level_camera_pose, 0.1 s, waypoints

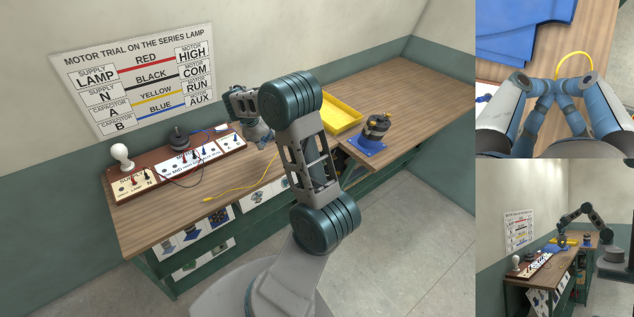R 101 641 675, 34 89 31, 2 32 -95, 4, tips 0 -9 155, 10 0 155, 0 14 157, -12 0 157. Base. Camera 750, 0 74 67, 100 0 0
R525660419534589531502532405004t500500500i500500500m500500500r500500500 B500500500

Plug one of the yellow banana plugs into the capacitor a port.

R519659419537581546519542411000t500507496i488500493m500483490r518500490
